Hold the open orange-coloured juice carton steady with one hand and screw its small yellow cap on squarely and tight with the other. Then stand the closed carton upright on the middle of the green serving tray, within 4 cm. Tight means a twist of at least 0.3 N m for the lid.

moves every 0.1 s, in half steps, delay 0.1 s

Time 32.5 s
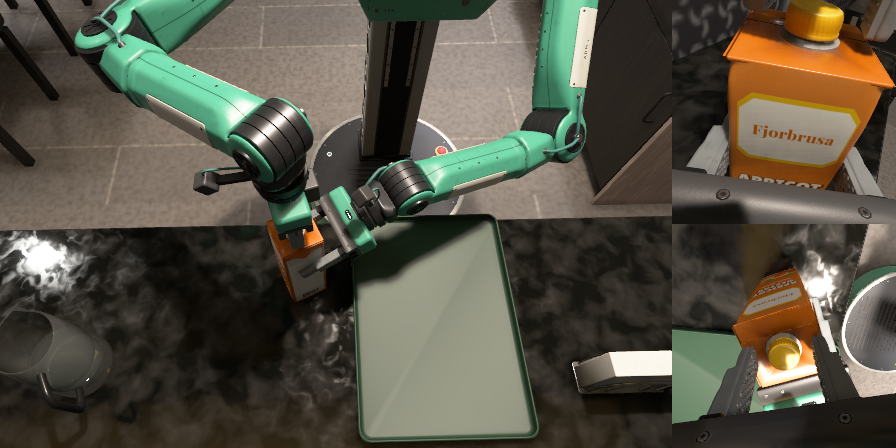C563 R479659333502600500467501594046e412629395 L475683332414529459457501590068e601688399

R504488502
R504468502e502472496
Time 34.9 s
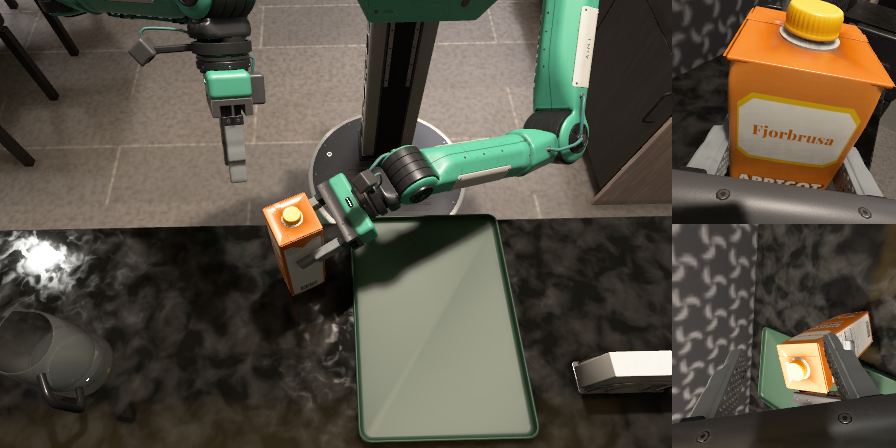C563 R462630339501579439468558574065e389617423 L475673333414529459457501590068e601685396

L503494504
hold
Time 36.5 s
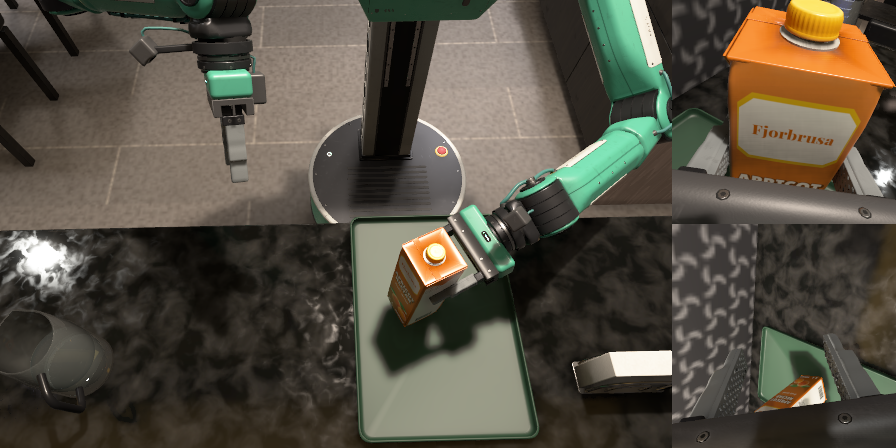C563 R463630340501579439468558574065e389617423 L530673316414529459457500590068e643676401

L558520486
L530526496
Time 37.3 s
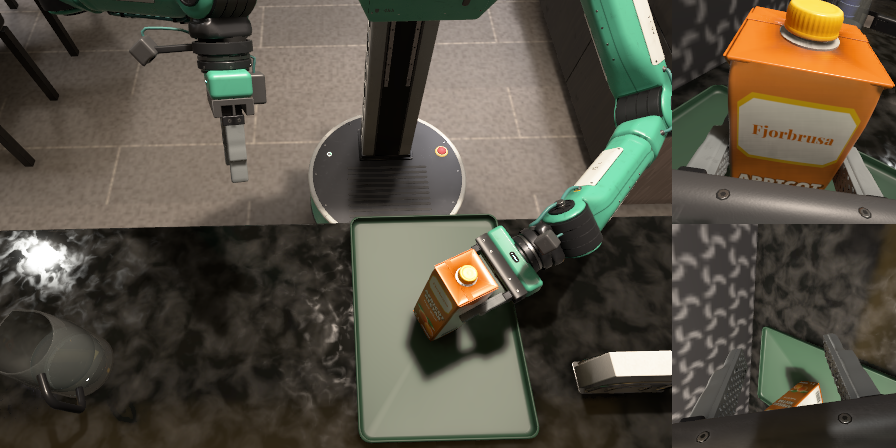C563 R463630340501579439468558574065e389617423 L538682313414529459457500590068e646679405

hold
L501498503500500500520
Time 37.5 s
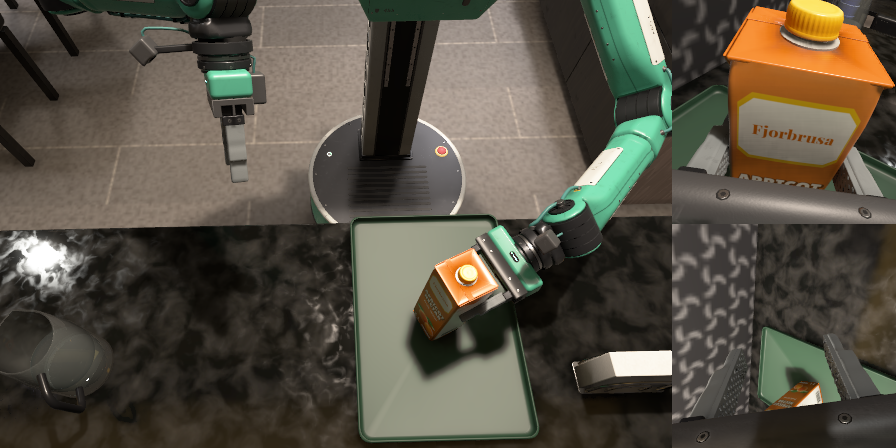C563 R463630340501579439468558574065e389617423 L538682313414529459457501590068e646679406

hold
hold
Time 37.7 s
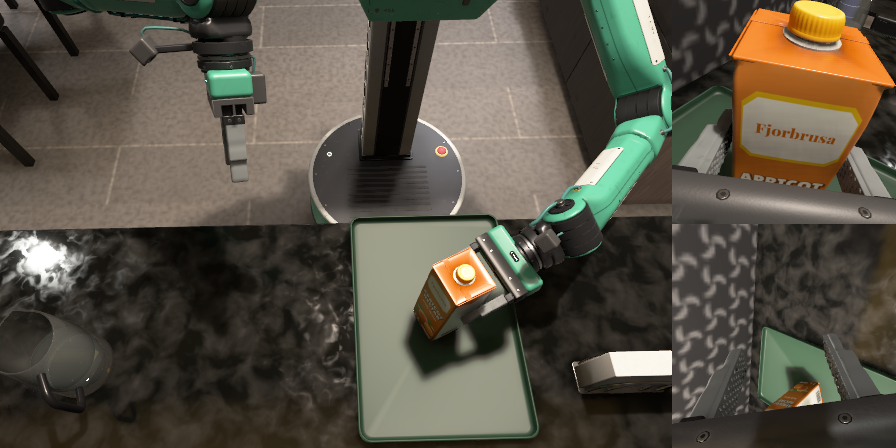C563 R463630340501579438468558574065e389617423 L538682313414529459457501590088e646679405

R502498501
L503500504502500501508
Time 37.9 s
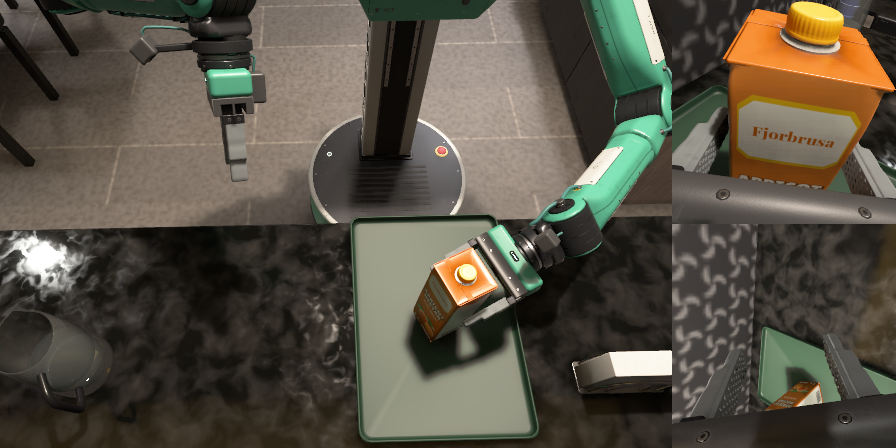C563 R463630340501579439468558574065e389617423 L538682313414529459457501590088e646679405

L515494510
L533488518500500500512
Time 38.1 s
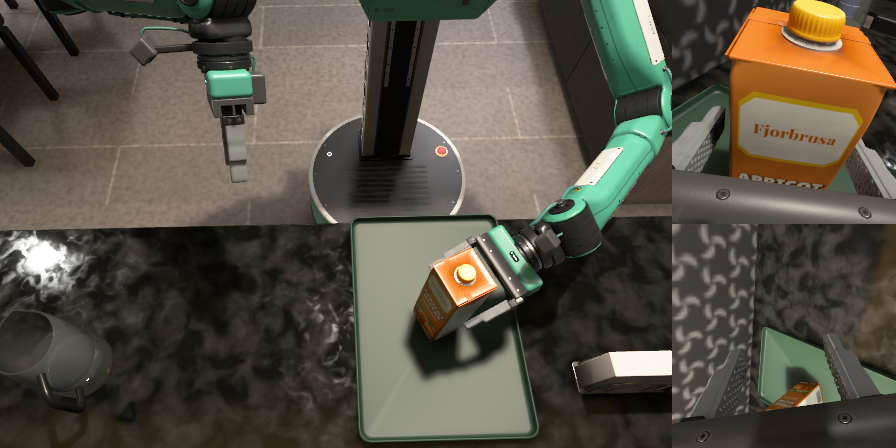C563 R462631339501579439468558574065e389617423 L539682314414529459457500590096e647679406

L554482527499500497500
L568476535504500493500
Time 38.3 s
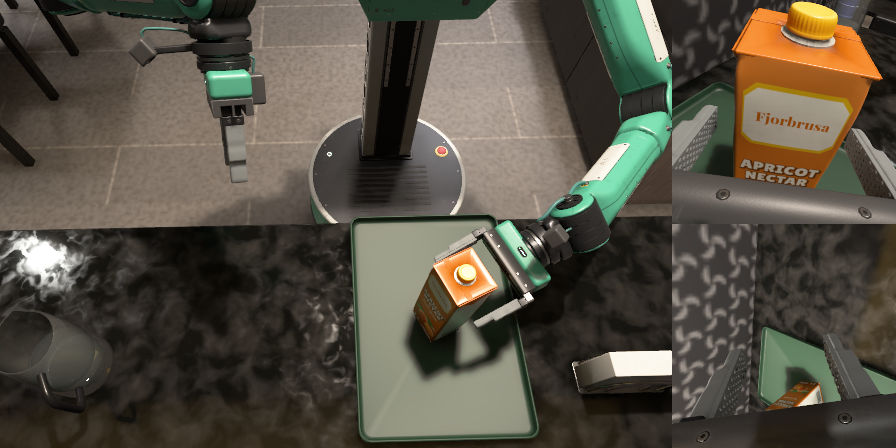C563 R462630340501579439468558574065e389617423 L544680316414530459457500590108e651678408

L564472533509500484500
L552472526512500474500
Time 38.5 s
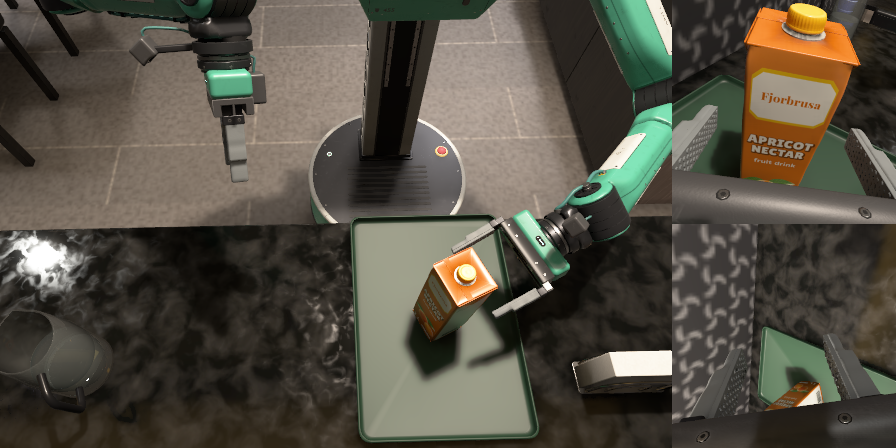C563 R463630340501579438468558574065e389617423 L551678320416535460457500590108e658674410

L540474522515500469500
L535476519517500468500
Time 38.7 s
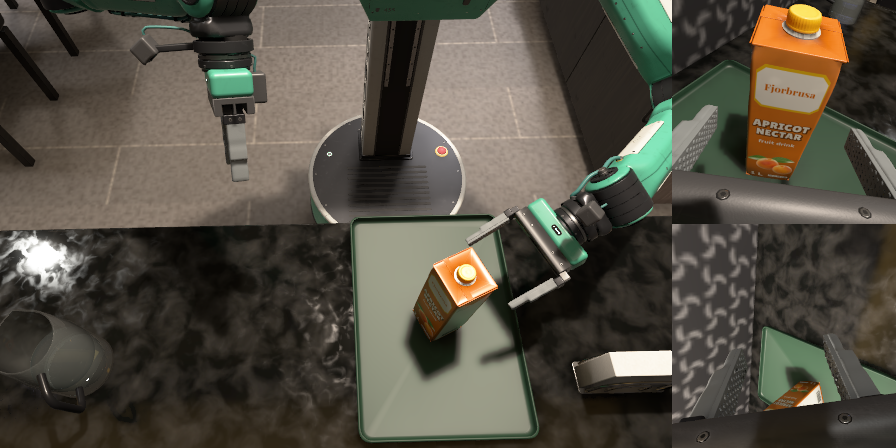C563 R463630340501579438468558574065e389617423 L555675322420546462457500590108e662668409

L532476517515498472500
L528478515512498474500
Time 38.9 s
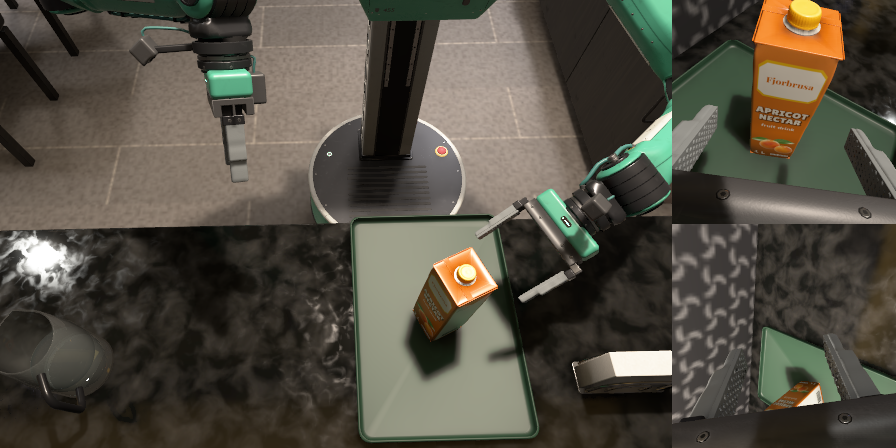C563 R463630340501579439468558574065e389617423 L559673323426557464456500590108e664662407

L523482512509500480500
L516486509508502486500
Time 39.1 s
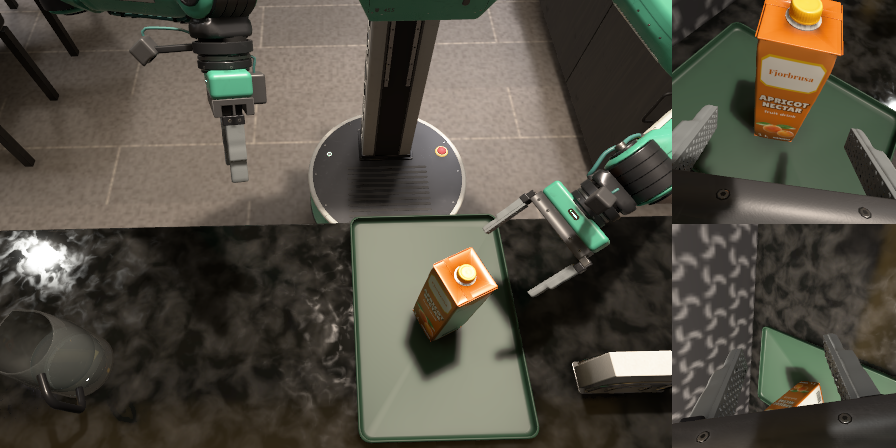C563 R463630340501579439468558574065e389617423 L561671324431564466456500590108e665658405

L508492507
L503496504502500496500
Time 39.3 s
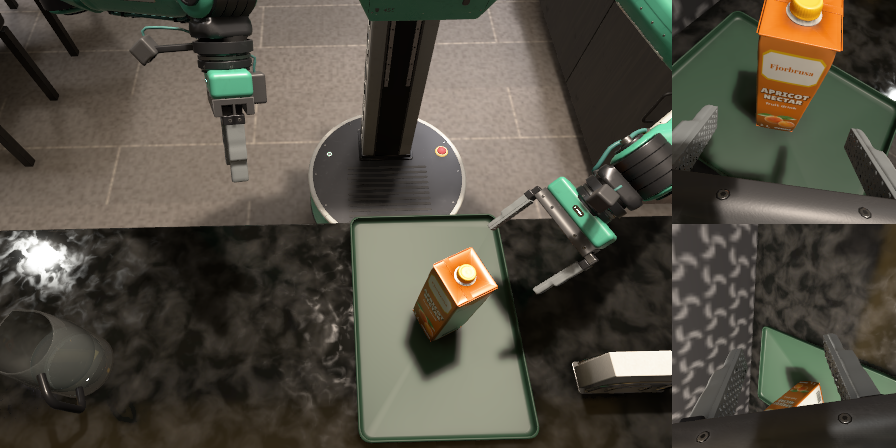C563 R463630340501579439468558574065e389617423 L562670325432566468457500590108e665656404

hold
hold
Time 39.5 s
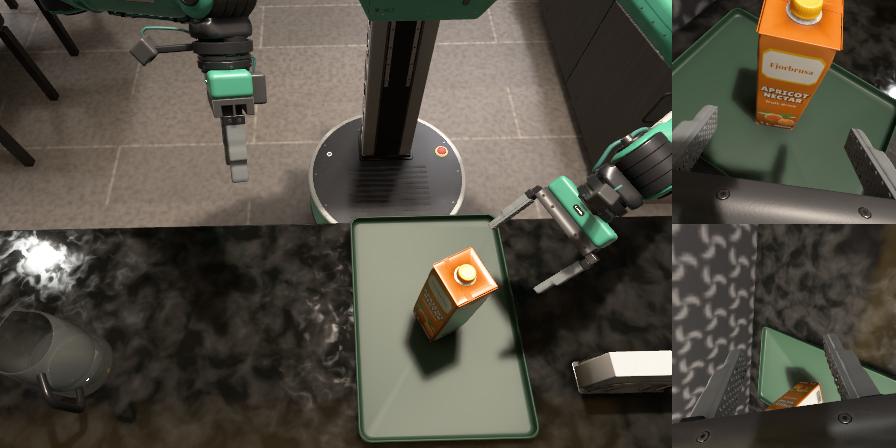C563 R463630340501579439468558574065e389617423 L562670325433567468457500590108e665656404

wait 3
L500500500
hold
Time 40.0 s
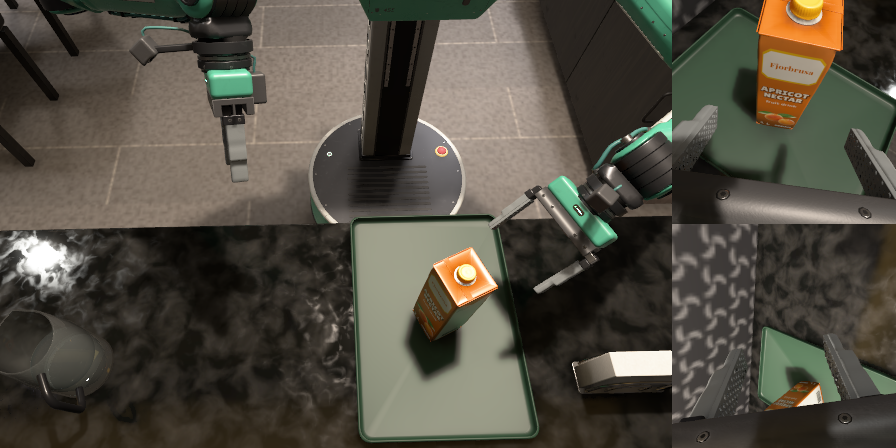C563 R463630340501579439468558574065e389617423 L562670325433567468457500590108e665656404

L499498502
hold
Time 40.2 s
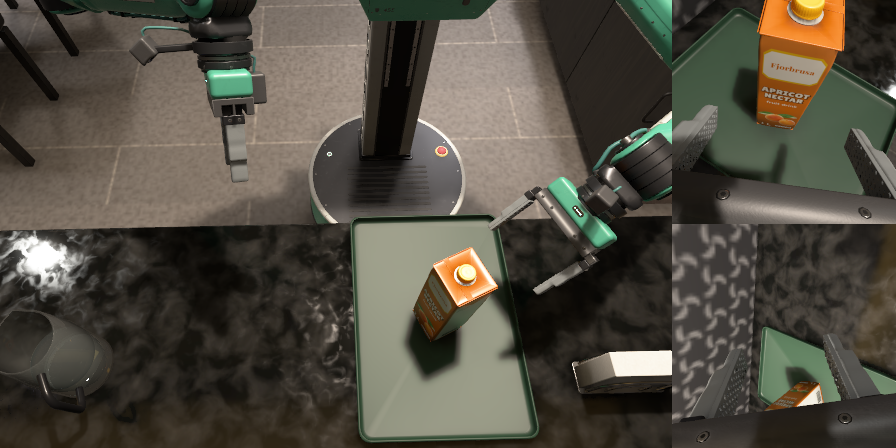C563 R463630340501579439468558574065e389617423 L562670325433567468457500590108e664656404

hold
hold
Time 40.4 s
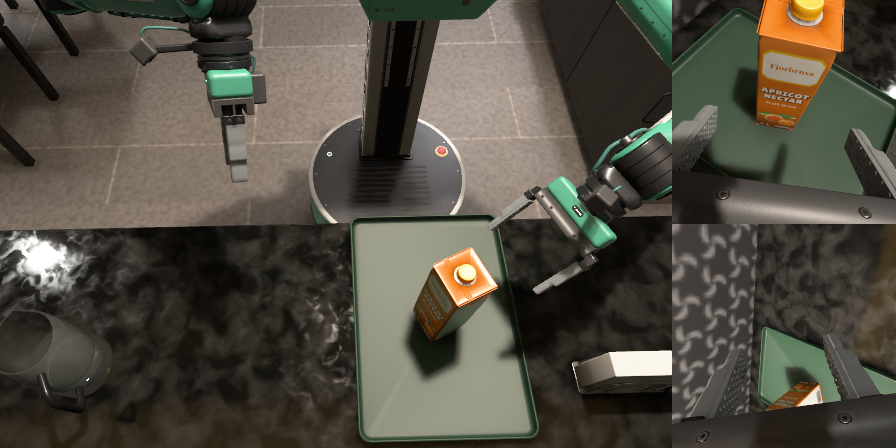C563 R463630340501579439468558574065e389617423 L562670325433567468457500590108e664656404

hold
hold
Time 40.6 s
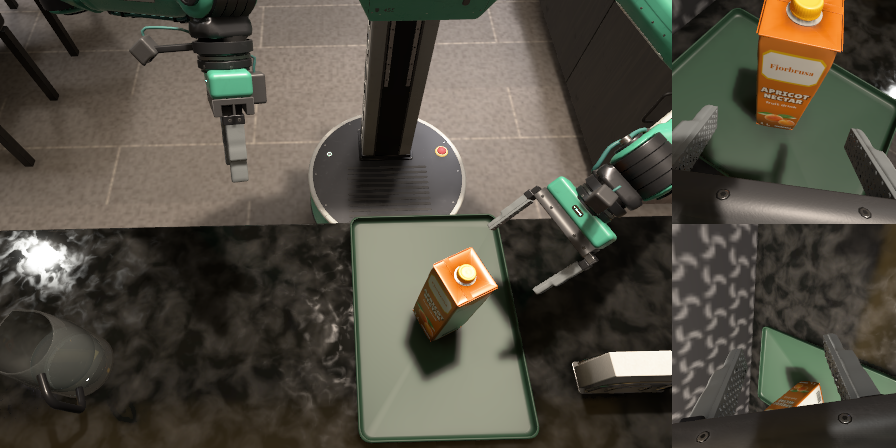C563 R463630340501579439468558574065e389617423 L562670325433567468457500590108e664656404

hold
hold
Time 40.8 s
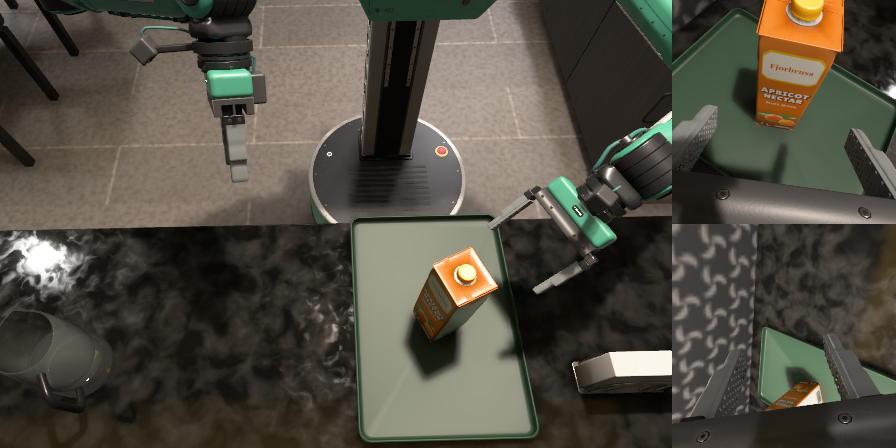C563 R463630340501579439468558574065e389617423 L562670325433567468457500590108e664656404

done
